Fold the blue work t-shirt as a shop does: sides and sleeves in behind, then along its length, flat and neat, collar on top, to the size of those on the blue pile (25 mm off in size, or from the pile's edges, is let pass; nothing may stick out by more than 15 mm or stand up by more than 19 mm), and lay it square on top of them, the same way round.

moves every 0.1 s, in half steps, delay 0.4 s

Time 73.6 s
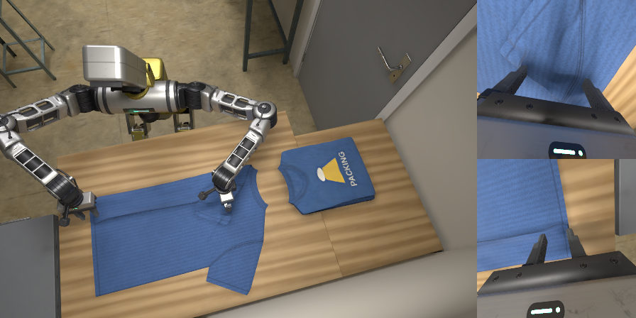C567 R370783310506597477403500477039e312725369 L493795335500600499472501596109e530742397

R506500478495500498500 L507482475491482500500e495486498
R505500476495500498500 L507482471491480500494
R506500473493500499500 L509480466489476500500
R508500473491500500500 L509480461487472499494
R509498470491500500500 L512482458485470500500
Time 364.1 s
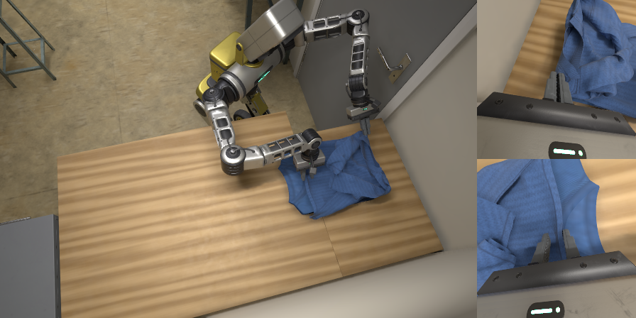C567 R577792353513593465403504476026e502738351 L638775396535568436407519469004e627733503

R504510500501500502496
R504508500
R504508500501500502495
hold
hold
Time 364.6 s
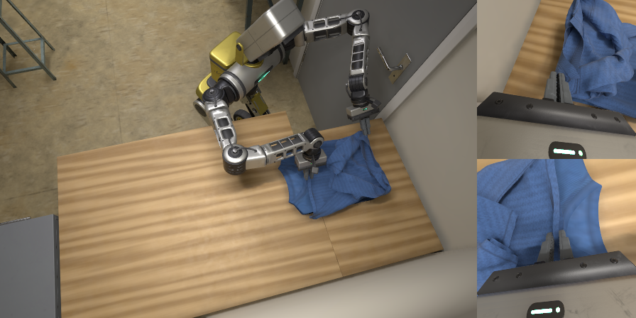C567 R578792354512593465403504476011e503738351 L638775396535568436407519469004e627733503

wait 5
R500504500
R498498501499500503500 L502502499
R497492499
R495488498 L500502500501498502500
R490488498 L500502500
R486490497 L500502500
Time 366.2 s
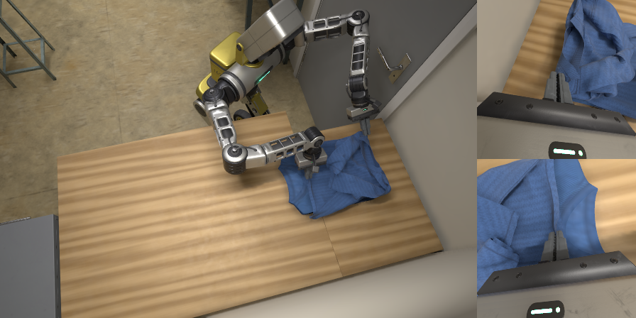C567 R577789354511593464403502476002e502737351 L638776396535569436407518469004e627733502

R444498487505500502500 L497506499501502502500
R444500487503500503500 L496506500
R447500488503500503500 L496506500
R449500487505500502500 L496508500498500501500
R450502489 L495506498499500503500
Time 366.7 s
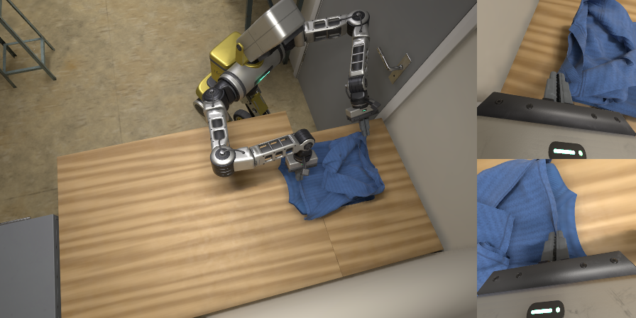C567 R564788351510594468403502476002e488738348 L637777396534569436406518470004e628734502

R451504489503500501500 L495506498
R454504490503500501500 L495506498
R457504491503500501500 L495508498501502502500
R458504490503500501500 L495508498499502503500
R461504491 L496506500
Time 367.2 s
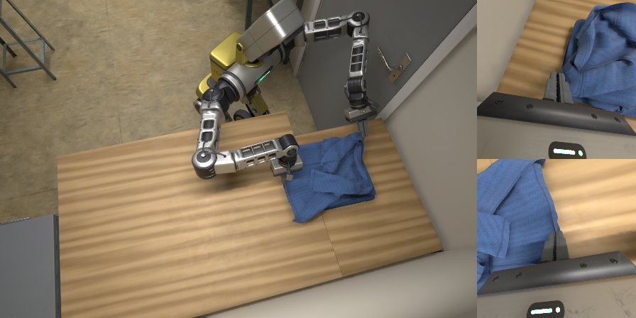C567 R552788348509595471403502476002e476741348 L636779395533569436406516470004e628735502

R464504492502500499500 L496504500
R468504492502500499500 L496504500
R475504493 L495504498501500502500
R486502497 L497504499
hold
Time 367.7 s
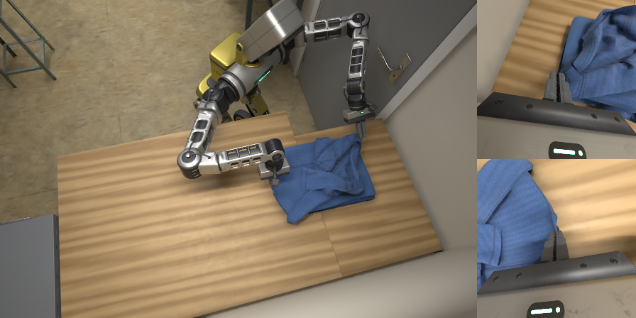C567 R539789345509596473403502476002e462745350 L635781395531570435406515471004e628736502

hold
hold
hold
hold
R490502498503500501500 L493500499
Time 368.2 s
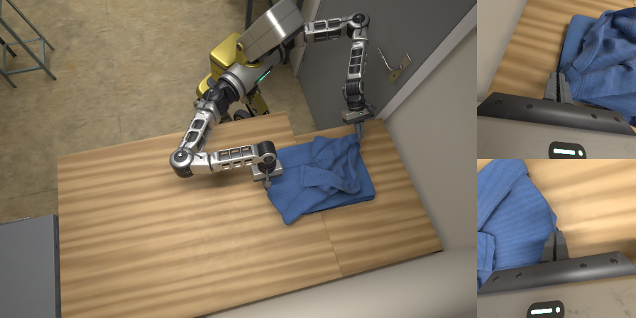C567 R535790344509596474403503476002e458747351 L634782395530570435405514471004e628736501

R481506495 L485498496
R473508492502500499500 L480498494501500502500
R470510491502500499500 L478500494
R468510492503500501500 L473500494500502504500e496490491
R464510492503500501500 L471500493
R459510492504500500500 L468498492501502502500
R456510489504500500500 L466500491502502504500
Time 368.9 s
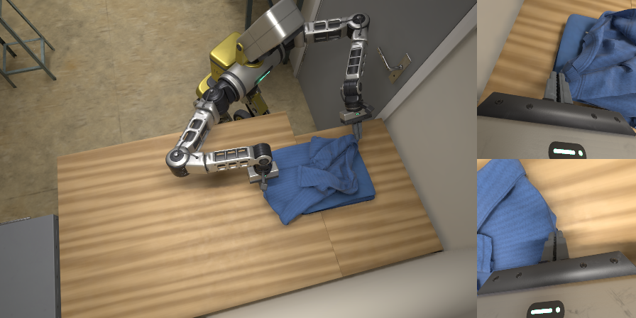C567 R529791342510596476403504476002e453749353 L630781394530571436405513471004e628735499

R453510488504500500500 L461500491
R451510489 L459500492502500504500
R449508487504500500500 L458500490
R446506486504500500500 L456500489502500504500
R443506485504500498500 L454500490
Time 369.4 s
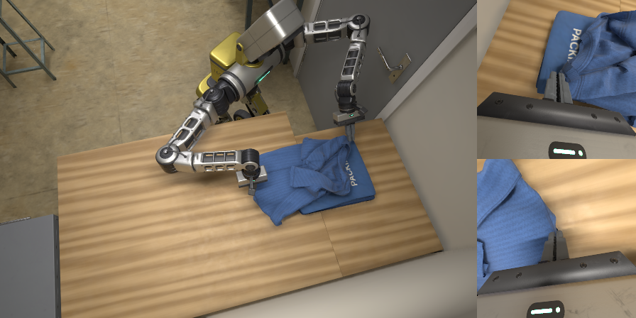C567 R518794340510597479403505476002e442754358 L621781391526572435404510473004e627733496

R443508485504500498500 L454500490502502504500
R443508485504500498500e466528537 L454502490e488486473
R443506485504500498500 L452504490503500503500
R442504486504500498500 L451500489
R442506486504498498500 L451500489501502502500
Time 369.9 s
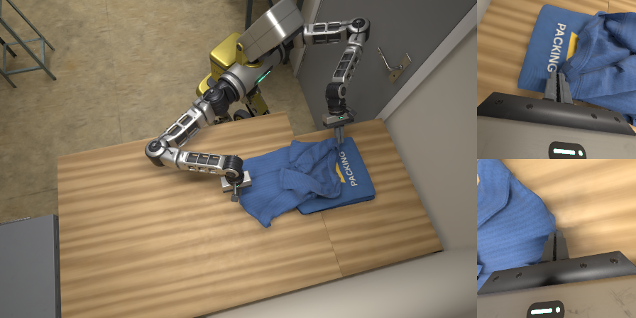C567 R505796336511598482403507476002e433758365 L610781389524573436404508473004e626732490

R445506485504498498500 L454502490501502502500
R448504486504500498500 L457502491
R449502487504500498500 L458502490501500502500
R451502489504500498500 L459502492
R456500489e491518519 L462502493501500502500
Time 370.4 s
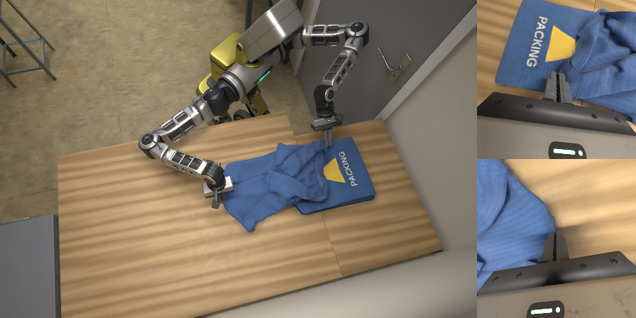C567 R488798332514598487404510475002e423765377 L596782386522575437404506474004e622729480

R460500489502500499500e492516517 L466500493
R466502491502500499500 L471500493503500501500
R470502491502500499500 L473502494
R482500495 L483502496
hold
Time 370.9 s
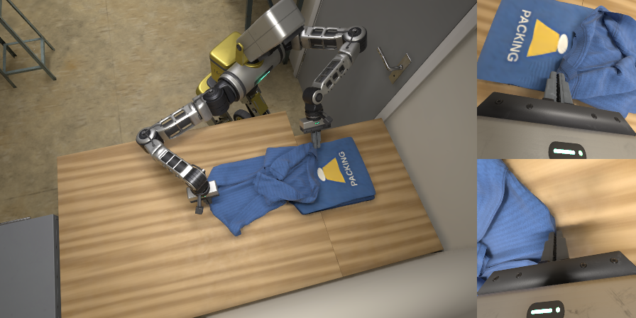C567 R476798329515598489404512476002e420768382 L586782383521576438404505474004e619728474

R500498500500500500500
hold
R500500500
R500500500500500500518
R497500499499500498500
R496500500499500498525 L500500500501500502500
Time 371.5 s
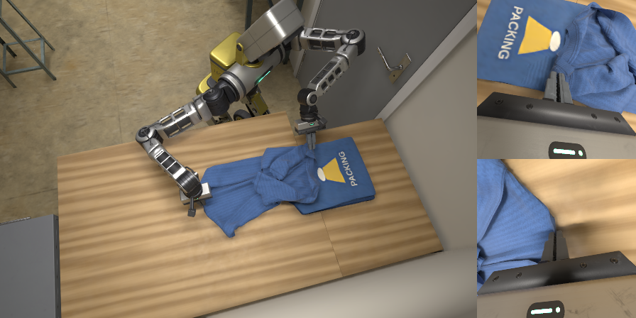C567 R471798328516598490404513476002e419769385 L581783382520576439403505474004e616727470

R496498500
R497496499499500498507 L502500499
R497492499 L504500500
R498488501500500500506 L505500502
R501480502e501482493 L512500503
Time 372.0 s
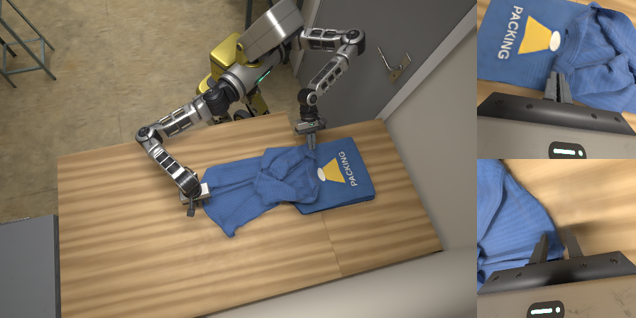C567 R471798328517598490404514476033e419770385 L581783382520577439403505474004e616727470

R503472501502500499503e498474495 L519500505e506498515
R503466503e499474494 L525500507e511498521
R503466503500500500503e501476493 L527500508e511500521
R506468504e501474493 L530502509
R509472505500498500503e500478496 L530502509
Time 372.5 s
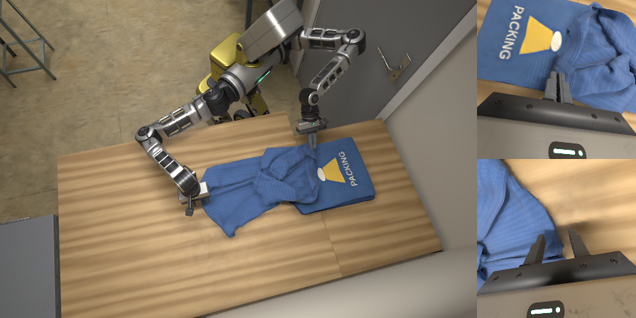C567 R470795328517598490404515476046e419768385 L583783383520577439403505474004e617728471

R513472510501494502500e503480492 L534500509
R518472512501490502500e504480489 L540502511
R526474515501488502500e505482487 L544504511502500499500
R529474516501486502504e508488483 L547502512503500501500
R530476518501482502500 L548500514
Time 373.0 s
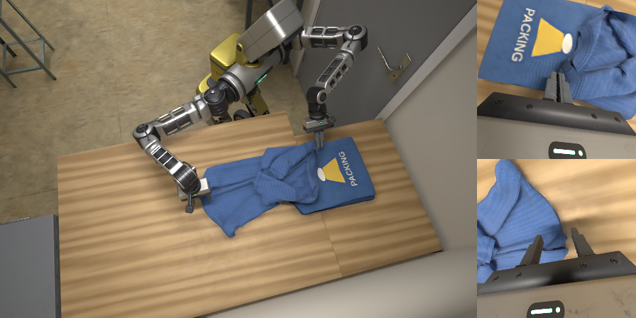C567 R472786329518598490404515475055e419762384 L591783385520577439403504475004e620728477

R530478519501482502500 L549504513503500501500
R530480519501482502500 L549504513
R527482517501482502500 L549504513503500501500
R524484516501482502500 L549502513504498498500
R522488515499484503500 L548502514504498498500
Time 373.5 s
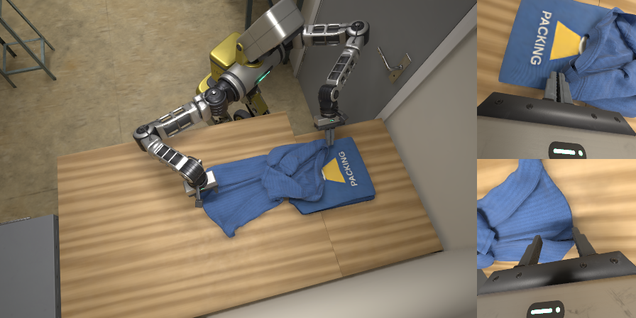C567 R478779333517598493408513464059e421758379 L602783388519577440403504475004e624730485

R519490514499484503500 L548502514
R517490514501482502500 L549502513502500499500
R517490514501482502500 L547504512504498498500
R517492514499482503500 L547504512505498498500
R517494514499480503500 L548502514505498498500
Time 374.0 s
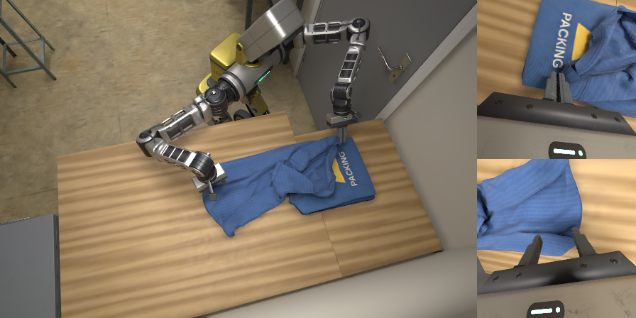C567 R485774337516599495415511449059e425757374 L615784392519579442403505475004e627733492

R516494512500480504500 L550502515505498498500e501500513
R515496513500480504500 L550502515505498498500e500498511
R514496511499480503500 L549502513505498496500
R508498508501486502500 L533502510
L512502503
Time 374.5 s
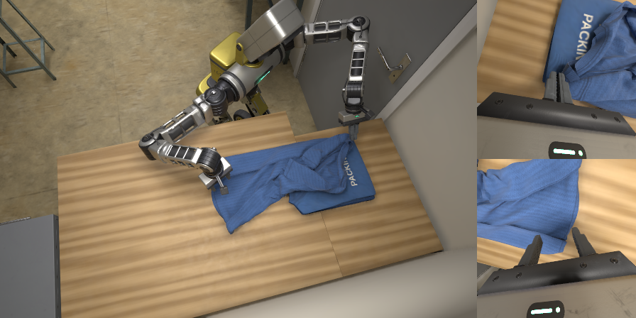C567 R490772341514599498425509435059e428756370 L629785395520581445404507474004e628736497

R501500502
L500498500502500499500
R500500500
hold
hold
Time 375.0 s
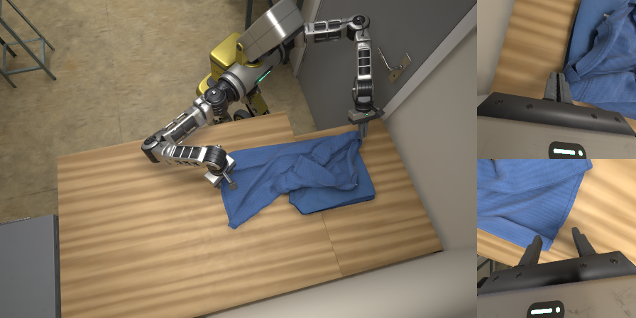C567 R493771344512599500434507425059e430755368 L638786398523582448404509473004e628736499

R502500499 L503500501
B500500498
R504500500 L503502503500498500500 B500500496
R504500500500498500500 L502502505 B500500494
R506500499 L503500507500498500500 B500500493
R510500498500498500500 L506500508 B500500491
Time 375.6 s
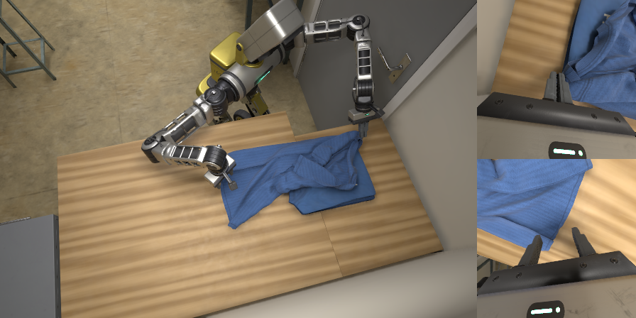C567 R493771344512599500434508425059e430755368 L638785398523583448404510474004e628736499

R513500499500498500500 L507500512500498500500 B500500490
R514500498500496500500 L509500516500496500500 B500500488
R518500496500496500500 L510500518500494500500 B500500487
R520500496500496500500 L511500519 B500500485
R523500497500494500500 L514500522500496500500 B500500484
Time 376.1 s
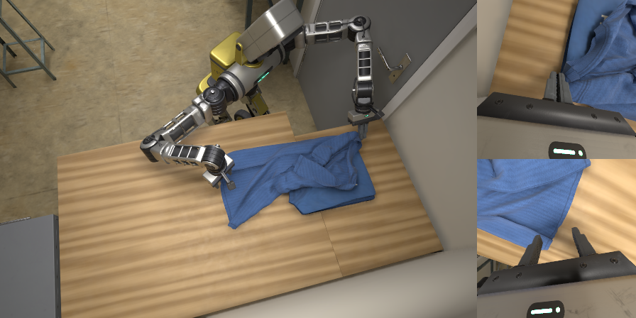C567 R491771344512599500433507426059e429755369 L637785396522582448404510475004e629736497

R524500496499494498500 L516500526500494500500 B500500483
R529500496499494498500 L516500528500492500500 B500500481
R531500495500494500500 L517500530500492500500 B500500480
R531500495500492500500 L518500531500494500500 B500500480
R533500495500492500500 L520500535500494500500 B500500479
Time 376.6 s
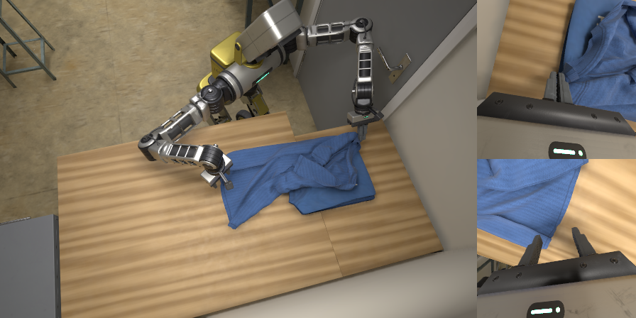C567 R490771344512599500433508426059e427754369 L636785395521582447403509476004e631737496

R535500496500492500500 L520500537502492499500 B500500478
R537500495500492500500 L522500536502490499500 B500500477
R539500494500492500500 L522502536500490500500e500500535 B500500476
R539500494500492500500 L523502538500492500500 B500500476
R541500493498490501500 L524500540500492500500 B500500476
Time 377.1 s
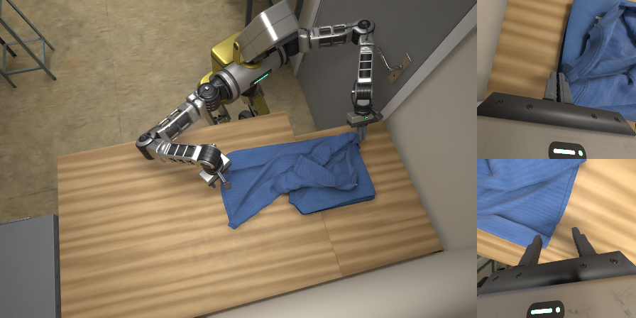C567 R489771344512599499432508427059e425754370 L636785394521582447403510477004e634738495

R542500492498490501500 L525500542500490500500 B500500476
R542500492500490500500 L525500542500490500500 B500500476
R541500493500490500500 L525500542500490500500 B500500476
R541500493500492500500 L525500542500490500500 B500500476
R541500493499492498500e529490481 L525500542500490500500 B500500476
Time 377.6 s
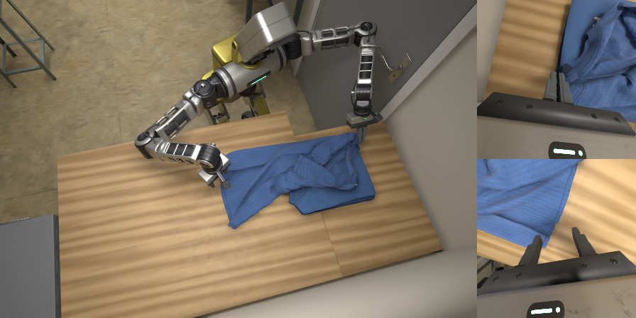C567 R488771344511599499432507427059e425753371 L635785393520582447403510477004e636740493

R543500494499490498500 L525500542500490500500 B500500477
R541500495500490500500 L525500542500492500500 B500500478
R541500493500490500500 L524500540502492499500 B500500478
R538500492500492500500 L523500538502490499500 B500500479
R537500495500492500500 L522500536500490500500 B500500480
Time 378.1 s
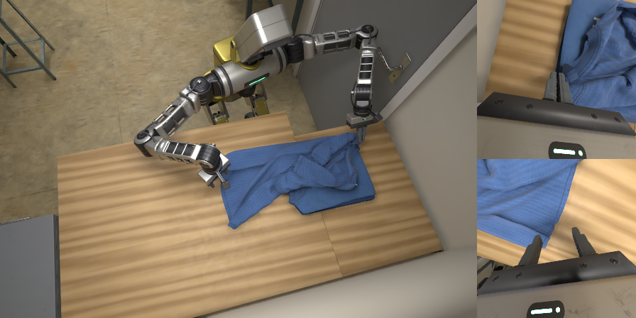C567 R488771344512599499431507428059e424752372 L635785393521582447403510477004e638743493

R537500495500492500500 L522502536500492500500 B500500481
R536500493500492500500 L522500536500492500500 B500500481
R534500494500492500500 L521500532500492500500 B500500483
R531500495499492498500 L518500531501492502500 B500500484
R531500495499494498500 L518502531500494500500 B500500485
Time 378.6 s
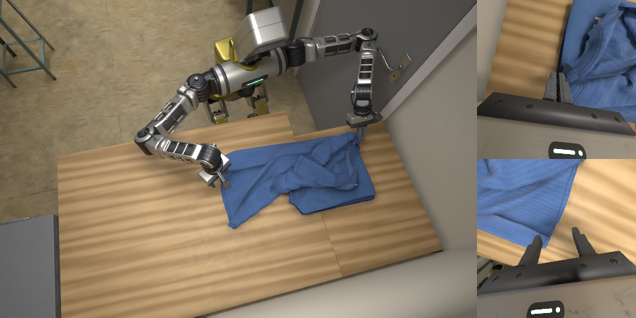C567 R488771345512599499432507427059e425750374 L636785394521582447403510477004e639747493

R529500496500494500500 L516500528500494500500 B500500487
R527500497500494500500 L516500526500494500500 B500500489
R523500497500494500500 L515500524502494499500 B500500490
R520500496 L513500520 B500500491
R518500496500496500500 L511500515500496500500 B500500493
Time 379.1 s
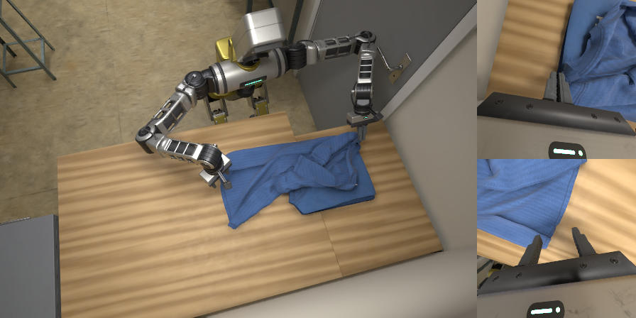C567 R489771344512599499432508427059e426750375 L636785395521582447403509477004e640752493

R516500497 L509500516500496500500 B500500495
R513500499500496500500 L508500514500496500500 B500500497
R508500499 L507500510
R508500499 L505500507500498500500
L502500505
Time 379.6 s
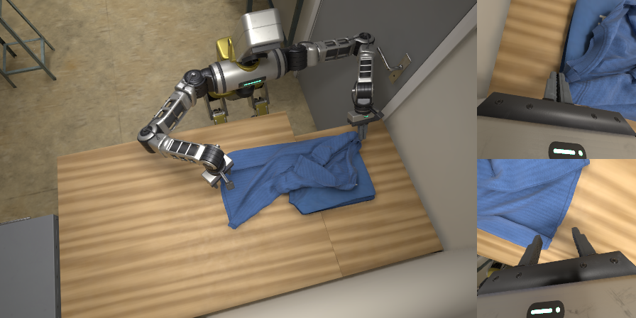C567 R491771344512599500433508426059e428749375 L637785396521582448404509475004e640755494

R504500500 L502500504
hold
hold
L500500500
hold
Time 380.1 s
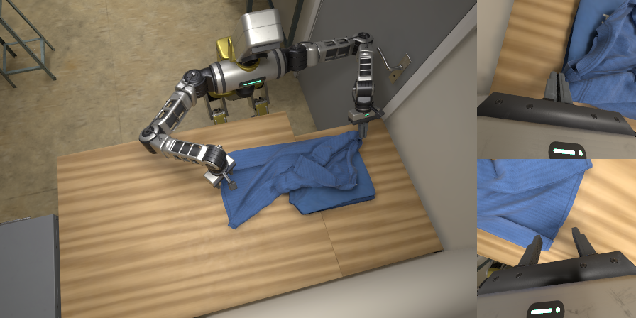C567 R493771344512599500434508425059e429749374 L638785398522582448404509474004e639756496

R501502508500494500500
R502506521497484499500e488490507
R505510531497478499500e480482513
R505512537497474499500e480486513
R505514541497470499500e482498510
R507516545497468499500e482502510
R507520545497468497500e484506509
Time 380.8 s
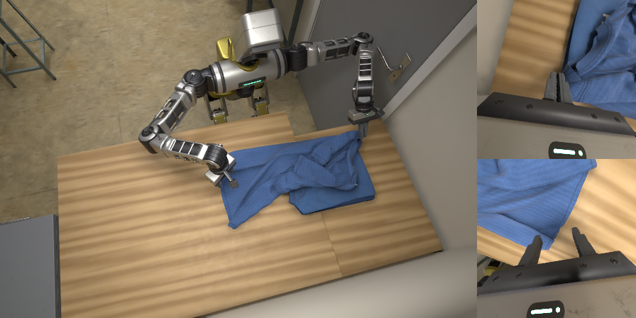C567 R493772347512599499440507420059e427747376 L638785398522582448404509474004e639756496

R507522547495466498500e485514506
R505524546496466500500e489514505
R505526546497468499497e490508507
R504528544497470499500e492510506
R502528540496470500500
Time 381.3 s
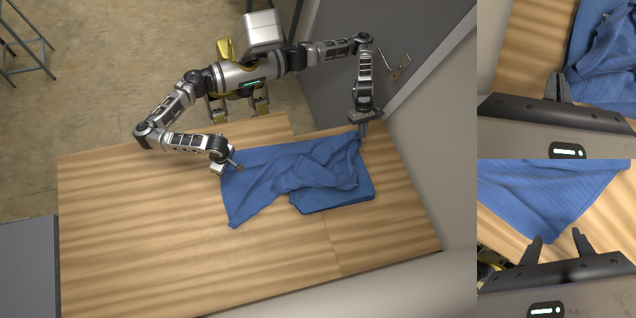C567 R495776357513599500462505407059e423747378 L638785398522582448404509474004e639756496

R503530536496472500500
R502532534497476499500
R502532530497478499500
R500532526497480499500
R501532523498482501500
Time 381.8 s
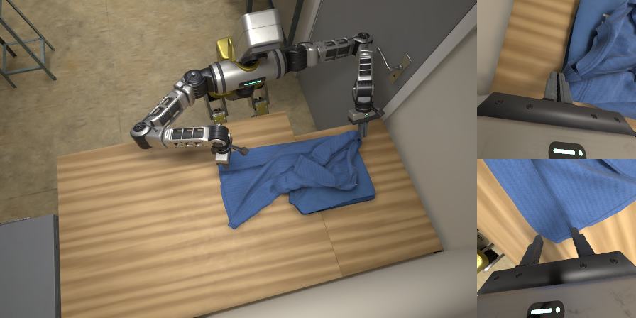C567 R496783369514599499492501400056e420750379 L638785398522582448404509474004e639756496

R501532522498484501500
R501530517497486499500
R499528513497490499500
R499526512498492501500
R498524510498492501500
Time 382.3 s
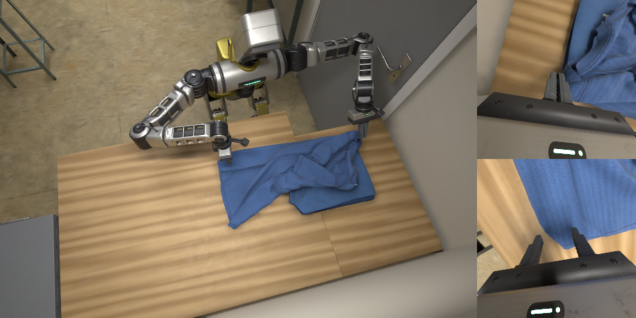C567 R496792377514599500513498401056e418754380 L638785398522582448404509474004e639756496

R499516507
hold
hold
hold
R500502500
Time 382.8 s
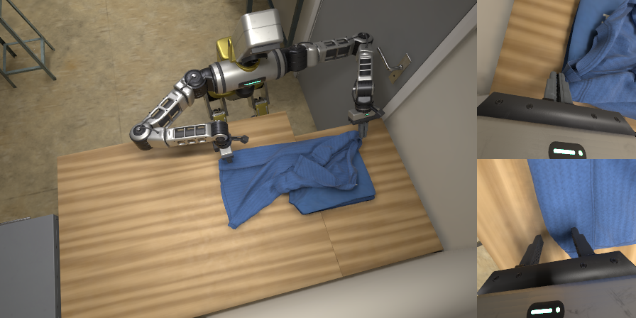C567 R496800381514599499523495403056e417757381 L638785398522582448404509474004e639756496

hold
R500504500
hold
R500504500
hold
hold
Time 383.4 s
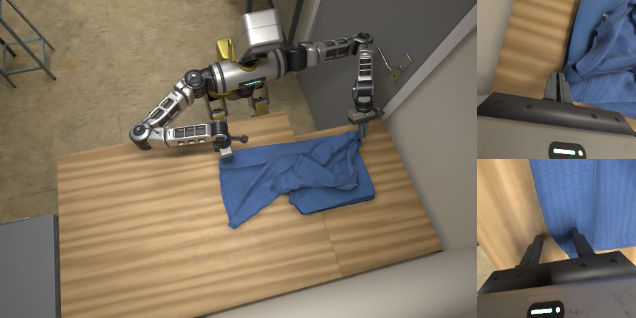C567 R496801381514599498523495403056e417758381 L638785398522582448404509474004e639756496

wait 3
R502504499502500499492
R503504497
R502504495503500501492
R502504495
R502504495500500500494
R501504493500500500500
R501504493503500501492
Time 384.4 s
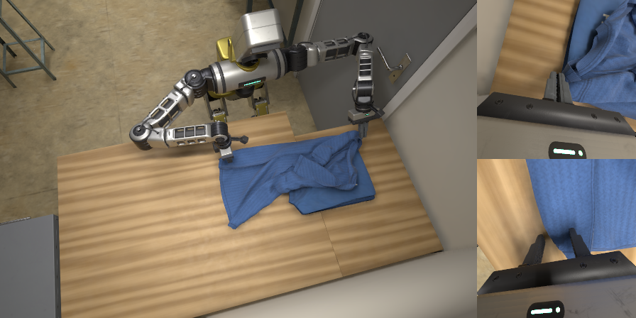C567 R497801381515599498523495403041e417758381 L638785398522582448404509474004e639756496

R501504493
R501504493500500500494
R500504491
R501504493500500500493
R502504490
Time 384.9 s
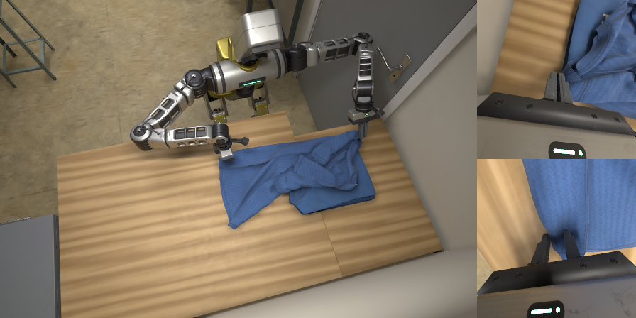C567 R497801379514599499523495403027e418758381 L638785398522582448404509474004e639756496

R501506493500500500495
R501506493
R501504493501500502495
R500504496503500501495
hold
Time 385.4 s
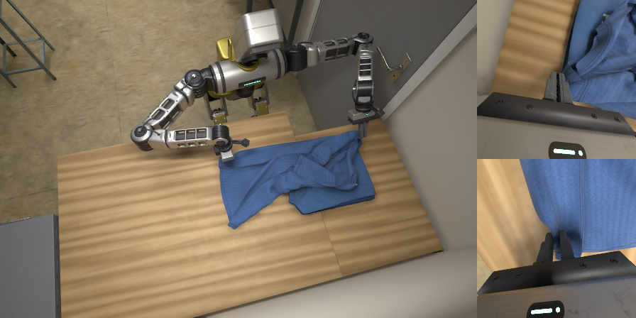C567 R497801377515599498523495403010e418758381 L638785398522582448404509474004e639756496

hold
hold
hold
hold
R499506498
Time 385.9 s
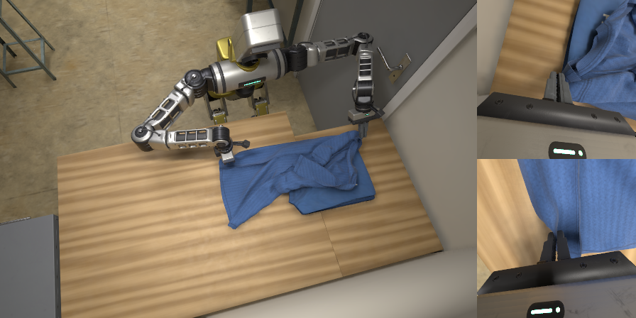C567 R498801377515599499524496403005e419758380 L638785398522582448404509474004e639756496

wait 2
R498496496498500501500 L502496499
R500488496 L501490497500500500500
R500480496 L498486496
R499474494498500501500 L499484498
R499470494496500500500 L500482496498500501500
R499468494 L500480496
R499464492496502500500 L499476494
R498460490494502501500 L499474494
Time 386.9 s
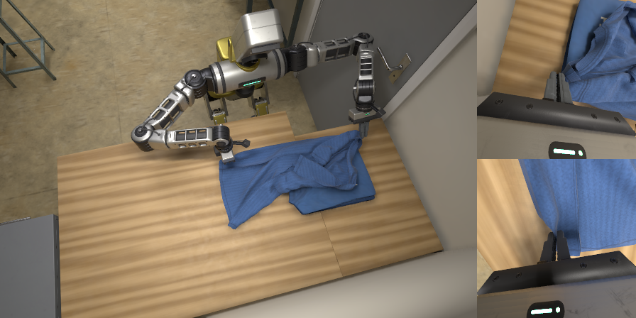C567 R497797375514599498524495403005e419757380 L638783398522582448404509474004e639756495

R497456488492500501500 L499470492497500499500
R496452486492500501500 L498466490
R495448483489500500500 L495462489496500500500
R494442481487502499500 L493458488493500499500
R492438477482502499500 L492452486492500497500
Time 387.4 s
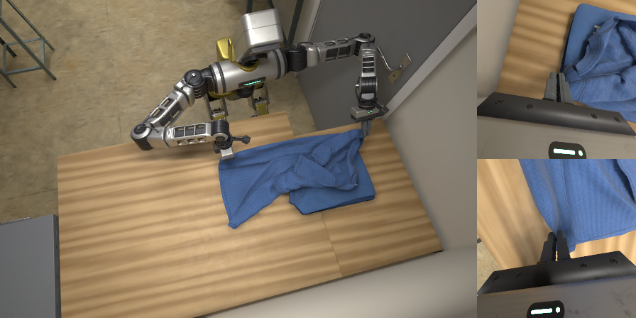C567 R497788374514599493523490403005e420754380 L638777396521582447404508474004e640754493

R489434474478502501500e500468504 L490448482490500498500
R488432473477502501500e499462507 L489446479488500497500
R487428471474502500500e494462511 L487442480485500496500
R486428469473502499500e490460517 L485440476485500496500
R485430470473502499500e487460521 L484440474487502495500
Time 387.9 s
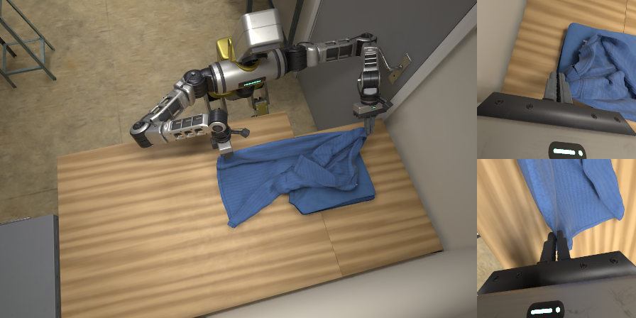C567 R495770367514597479522476405005e421746380 L636764392522578441404508474004e640750488

R486434469473502499500e485464522 L484442472485502496500
R488436473473502499490e488472518 L486444473485502496500
R487438475473502499500 L486444473485500496500
R484440474475502498500 L484444474485500496500
R484442474475500498500 L484446474485502496500
